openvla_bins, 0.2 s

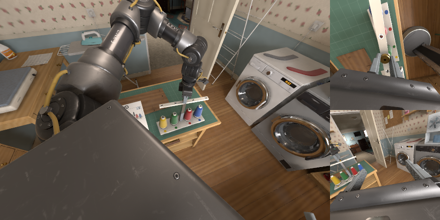R 482 326 311, 26 -74 62, 97 21 -15, 110. L 118 -62 652, 0 59 81, -17 80 -58, 25. Base. Head 43 54. Camera 1547, 0 -59 -81

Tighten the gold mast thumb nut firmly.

128 128 128 128 128 128 255 128 128 128 130 178 197 29 128 128 128 128 128
